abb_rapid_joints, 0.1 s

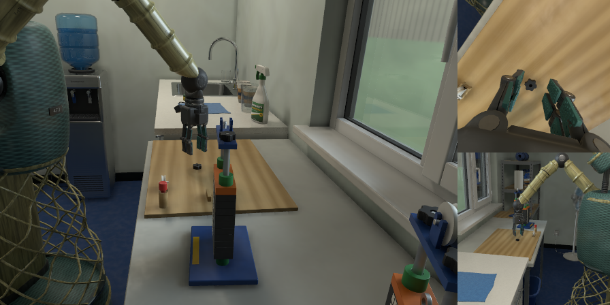R joints 137 -5 33 103 -30 -40 88, 675 94 88, 1 0 -100, 59 80 1, 47. Torso joints 620. Base. Camera 1065 -972 494, -23 91 -35, 97 26 4
MoveAbsJ [136.6,-4.7,33.0,103.1,-30.2,-40.4,88.1], vmax, fine, tool0;
g_MoveTo 46.9;
Set_torso [619.7];
Set_base [0.0,0.0,0.0];

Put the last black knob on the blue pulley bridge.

MoveAbsJ [135.9,-5.1,32.6,103.0,-30.3,-39.6,88.1], vmax, fine, tool0;
